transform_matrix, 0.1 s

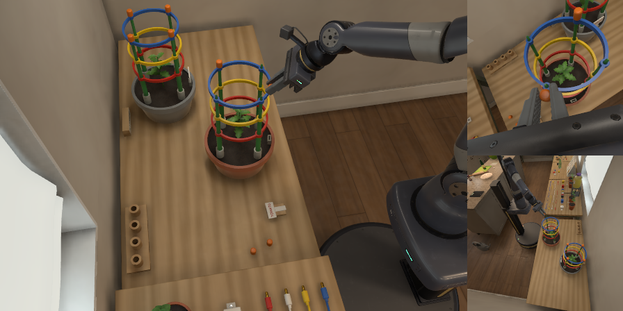R 447 -337 429, 58 -21 -79, -34 -94 0, 16. Base. Camera 667 379 1213, -9 -55 -83, -98 18 -1
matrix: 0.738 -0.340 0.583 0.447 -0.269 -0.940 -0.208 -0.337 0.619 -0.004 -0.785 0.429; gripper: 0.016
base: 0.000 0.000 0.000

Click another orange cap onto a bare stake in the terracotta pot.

matrix: 0.738 -0.341 0.583 0.446 -0.268 -0.940 -0.210 -0.338 0.620 -0.001 -0.785 0.419; gripper: 0.000
